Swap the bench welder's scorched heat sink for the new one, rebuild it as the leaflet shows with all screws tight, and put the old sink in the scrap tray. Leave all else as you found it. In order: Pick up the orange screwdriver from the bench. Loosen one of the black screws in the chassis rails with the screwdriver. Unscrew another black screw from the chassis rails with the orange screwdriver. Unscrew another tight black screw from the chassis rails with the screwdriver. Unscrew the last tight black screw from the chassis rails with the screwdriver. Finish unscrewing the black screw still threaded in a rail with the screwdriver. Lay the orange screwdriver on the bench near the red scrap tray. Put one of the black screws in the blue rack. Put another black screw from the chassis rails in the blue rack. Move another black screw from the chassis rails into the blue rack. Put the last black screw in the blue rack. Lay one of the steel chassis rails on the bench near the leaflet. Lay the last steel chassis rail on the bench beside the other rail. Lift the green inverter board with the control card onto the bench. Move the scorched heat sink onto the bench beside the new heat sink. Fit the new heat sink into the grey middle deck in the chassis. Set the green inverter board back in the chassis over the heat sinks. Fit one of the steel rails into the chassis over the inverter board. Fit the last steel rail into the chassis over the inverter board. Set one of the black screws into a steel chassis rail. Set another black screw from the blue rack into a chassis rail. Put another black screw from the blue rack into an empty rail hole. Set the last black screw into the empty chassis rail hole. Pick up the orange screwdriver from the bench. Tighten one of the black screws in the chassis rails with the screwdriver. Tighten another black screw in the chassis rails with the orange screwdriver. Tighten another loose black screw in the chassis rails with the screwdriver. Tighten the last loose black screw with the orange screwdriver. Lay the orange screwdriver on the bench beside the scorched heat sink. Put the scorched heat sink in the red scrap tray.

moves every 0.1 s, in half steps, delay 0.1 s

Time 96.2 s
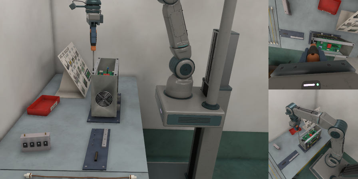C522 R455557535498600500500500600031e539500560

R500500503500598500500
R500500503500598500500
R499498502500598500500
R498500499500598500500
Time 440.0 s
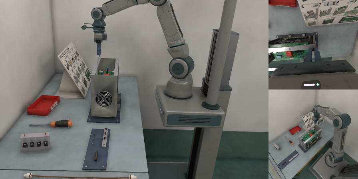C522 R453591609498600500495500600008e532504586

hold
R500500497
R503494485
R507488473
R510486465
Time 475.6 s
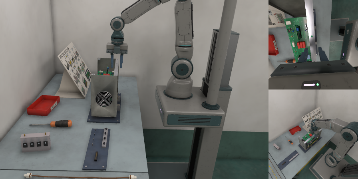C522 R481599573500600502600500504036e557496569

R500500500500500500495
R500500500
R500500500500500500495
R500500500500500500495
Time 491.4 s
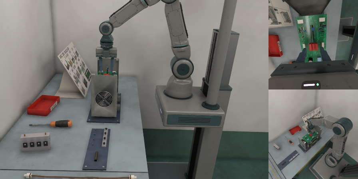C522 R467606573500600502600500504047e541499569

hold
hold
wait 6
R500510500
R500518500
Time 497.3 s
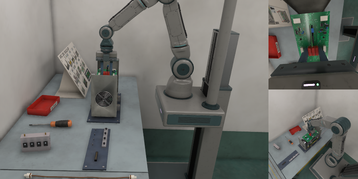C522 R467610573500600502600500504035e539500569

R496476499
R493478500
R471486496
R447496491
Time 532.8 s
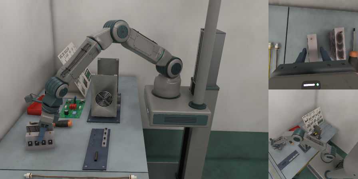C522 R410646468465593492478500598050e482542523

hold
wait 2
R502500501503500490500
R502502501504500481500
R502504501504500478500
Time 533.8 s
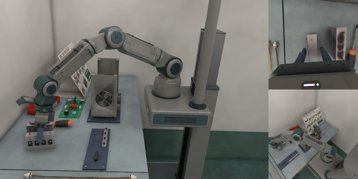C522 R410647468488599497478500598050e475553524

R501502498505500479500
R500502500502500487500
R500500500501500496500
hold
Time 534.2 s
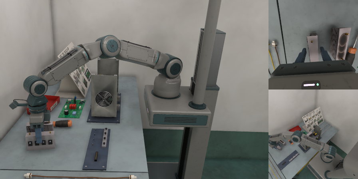C522 R410647468498600499478500598050e473560523

hold
hold
hold
hold
hold
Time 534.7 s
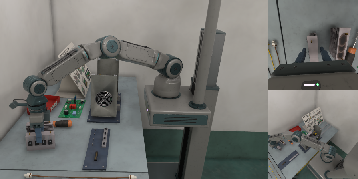C522 R410647467498600500478500598050e473560523

hold
R500502503500500500490
R499502504500500500460
R498500503500500500460
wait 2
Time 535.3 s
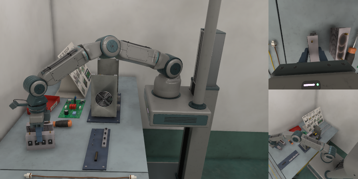C522 R410647468498600499478500598033e472560523

hold
hold
hold
hold
hold
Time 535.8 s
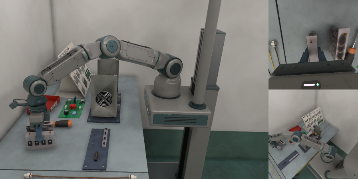C522 R410647468498600500478500598029e472560523

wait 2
R500486500
R500472500
R501464498
R504462501
R506456505500498500500
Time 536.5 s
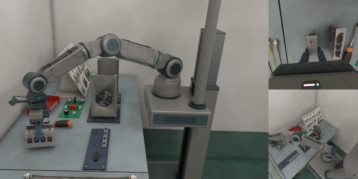C522 R410642468498600500478500598029e474557524

R509448511500494500500
R508444516500494500500
R507444518500496500500
R504444518500494500500
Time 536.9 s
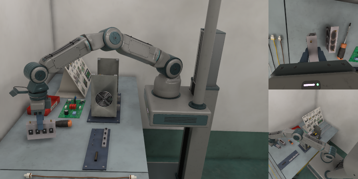C522 R412631470497600500475500597029e476548527

R505446521500492500500
R512458538500486500500
R519470556501478498500
R522472565500474500500e511448560
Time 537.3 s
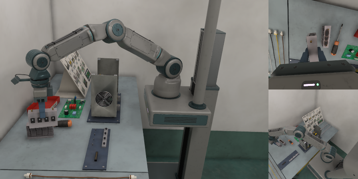C522 R414622477497600499466500594029e479539534

R522472565500474500500
R520470564500474500500
R517470562501474498500
R517470562501474498500
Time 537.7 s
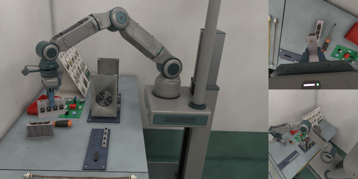C522 R418616491497600499448500585029e482528547

R520470561500474500500
R522470565500474500500
R522472565500472500500
R519472566500474500500
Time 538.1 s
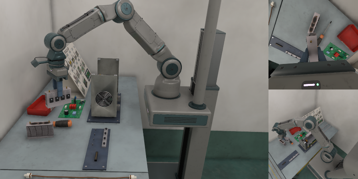C522 R423609507498600498430500571029e489520557

R517472565501474498500
R516472566501474498500
R514474565500474500500
R516472563500474500500
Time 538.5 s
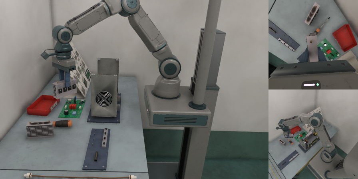C522 R426604519498600498419500558029e495514566

R520472561500474500500
R517472562501474498500
R517472562501474498500
R517472562500474500500
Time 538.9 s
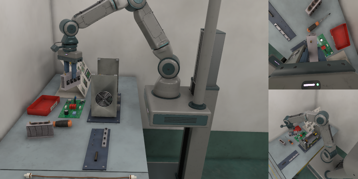C522 R430599533499600498409500540029e503509573

R520474561500474500500
R527484562500476500500
R534494562500478500500
R538496563500480500500
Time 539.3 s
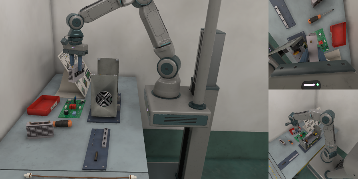C522 R435595546499600498403500522029e513504577

R537494564500480500500e544482517
R536496566500480500500
R538496567501480498500
R540496564501480498500
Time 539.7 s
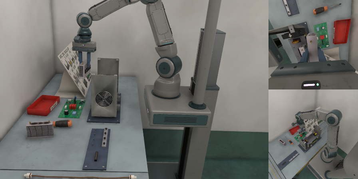C522 R443595561499600497400500507029e523501580

R542496561500480500500
R553498543500488500500
R563500522
R567502510
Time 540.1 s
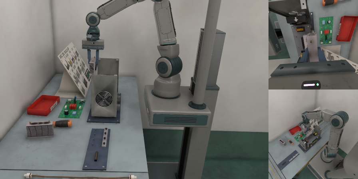C522 R453594572500600497400500496029e534497575

R566504511
R567504514
R565504513
R551510508
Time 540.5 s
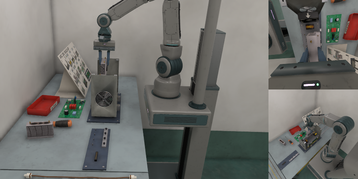C522 R470596574500600498400500496029e546495564

R534520505
R525524503
R523524502
R514528501
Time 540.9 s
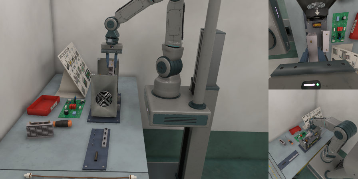C522 R476601575500600498400500496029e549495561

R503532500
R500532500
R501530498
R501532498
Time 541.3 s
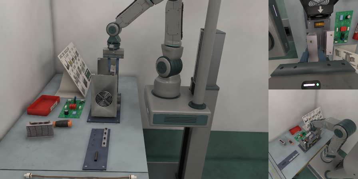C522 R477608575500600498400500496029e545495565

R497534500
R500532500
R502528497
R502516497
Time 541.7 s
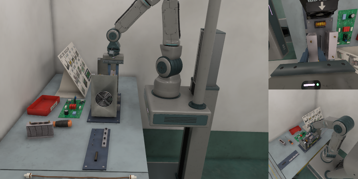C522 R477615575500600498400500496029e540496571

R500506500
hold
hold
hold
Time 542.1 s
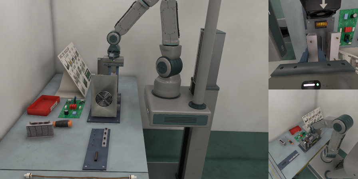C522 R477617575500600498400500496029e539496572

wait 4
R500500500
R500502500
R499504502
R500504503
hold
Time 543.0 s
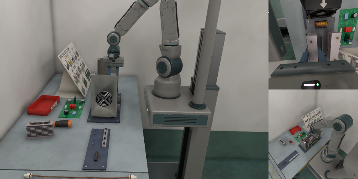C522 R477618575500600498400500496029e538496573

hold
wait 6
R500500500
R499502502
R500504503
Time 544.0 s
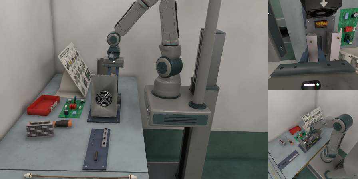C522 R477618575500600498400500496029e537496573

R500504503
hold
R499504502
hold
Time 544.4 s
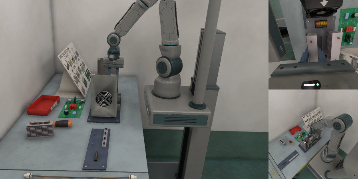C522 R477619575500600497400500496029e537496574

hold
hold
hold
R500500503
R500502503
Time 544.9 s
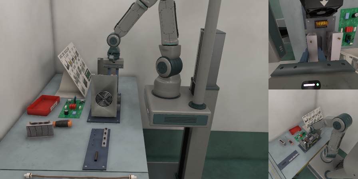C522 R477620575500600497400500496029e536497574

R500504503
hold
R499502502
hold
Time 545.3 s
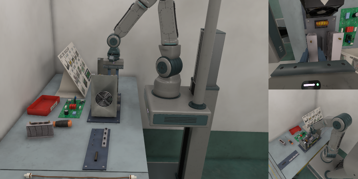C522 R477621575500600497400500496029e535497575

hold
R500498503
hold
hold
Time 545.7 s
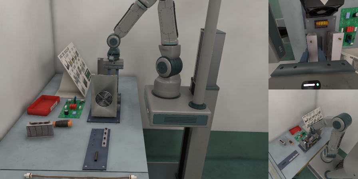C522 R477621575500600497400500496029e535497575

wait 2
R500500500
R500502500
R500504500
hold
R501506498
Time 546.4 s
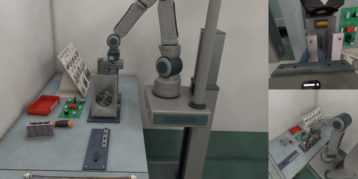C522 R477621575500600498400500496029e535497575

hold
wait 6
R503502500
R503502500500500500518
hold
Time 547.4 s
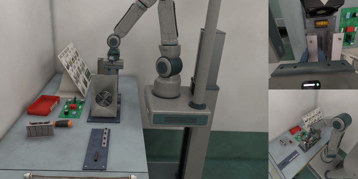C522 R477621575500600498400500496047e535497575

hold
hold
hold
hold
R499486502
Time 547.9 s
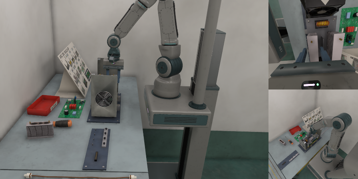C522 R477621575500600498400500496047e535497575

R497474500
R500468497
R500468497
R498468499
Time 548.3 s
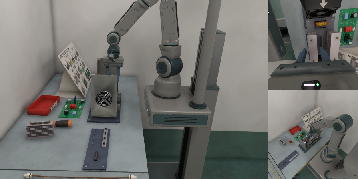C522 R477616575500600498400500496047e540496570

R497468500
R484472498
R471474496
R459476495
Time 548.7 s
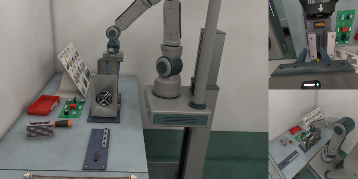C522 R473608574500600498400500496047e542496568

R459476495
R475486497
R491496499
hold
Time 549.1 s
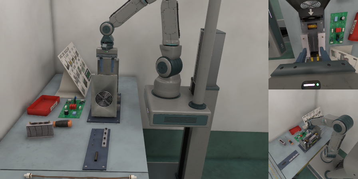C522 R468605574501600498400500496047e539496571

hold
hold
hold
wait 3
R476500495
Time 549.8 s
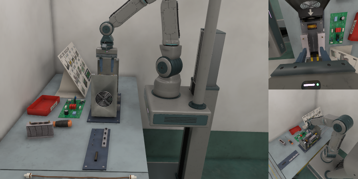C522 R468605574500600498400500496047e539496571

R453500490
R441500486e451512546
R443500486
R445502487
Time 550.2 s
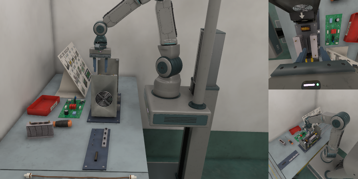C522 R457605571501600498400501496047e529498579

R445506484
R445520484
R442532485
R442538485
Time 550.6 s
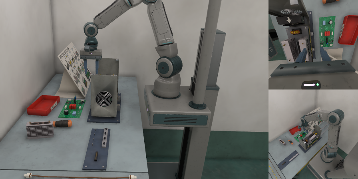C522 R444609568501600498400501496047e516504585

R445540484
R446540485
R446542485
R455550487
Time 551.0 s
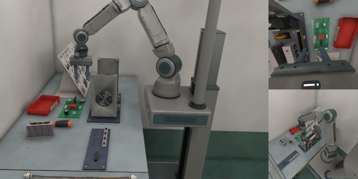C522 R432618564501600498400501496047e502512588

R467558491
R473562493
R473564493
R471564492
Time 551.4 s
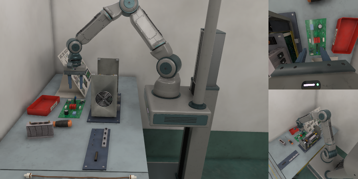C522 R424633562501600498400501496047e490520588

R474560496
R484548498
R496532502
R500526503
